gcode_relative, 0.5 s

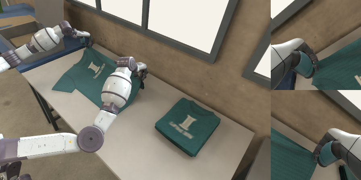R 1035 -311 949, 17 -1 -99, 98 -3 17, 0, tips 21 53 151, 26 72 154, 6 68 153. L 1059 298 951, 17 0 -99, -98 3 -17, 0, tips 23 -52 150, 29 -73 154, 6 -71 153. Base. Camera 294 -903 1709, 56 48 -68, 67 -74 3

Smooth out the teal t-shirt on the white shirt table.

T1 G91 G1 X3.0 Y-0.6 Z43.2 A-0.2 B-3.4 C0.1 S0.0
T2 G91 G1 X3.9 Y0.6 Z43.1 A-0.3 B-3.4 C0.0 S0.0
